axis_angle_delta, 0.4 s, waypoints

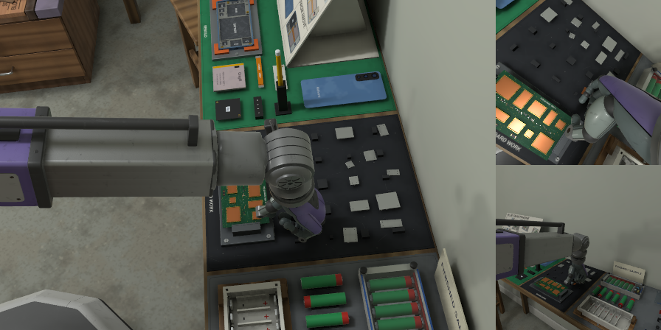R 677 -92 22, -52 23 -82, 82 -14 -56, 11, tips 17 26 104, 17 68 105, 6 36 87, -8 31 78, -18 32 70. Base. Camera 553 -608 908, 10 58 -81, 95 -30 -10

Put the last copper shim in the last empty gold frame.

position: 0.7 -0.3 0.9; rotation: -0.74 -0.50 0.45 11.1; gripper: 0.7; thumb: 0.0 0.3 0.0; index: 0.0 -0.4 0.0; middle: 0.0 0.0 0.0; ring: 0.0 0.0 -0.1; little: 0.0 0.0 0.1
base: 0.0 0.0 0.0
